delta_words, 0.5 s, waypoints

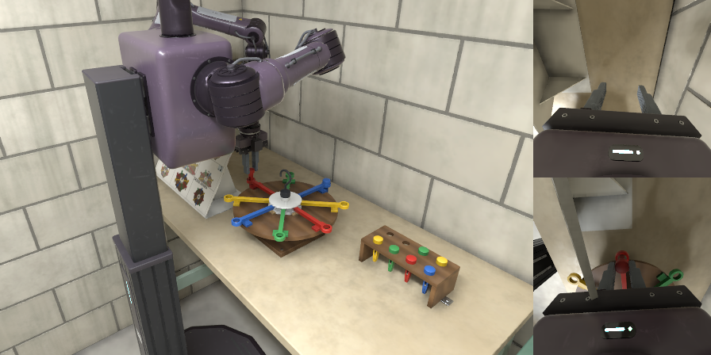R -58 584 1150, 0 100 -1, 77 0 64, 24. L -37 473 1434, 0 100 0, 84 0 55, 56. Base. Camera 743, 0 47 88, 100 1 0

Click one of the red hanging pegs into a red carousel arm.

R down 38 near 1 tipaway 1 close 24 L near 1 tipaway 0 B500500500
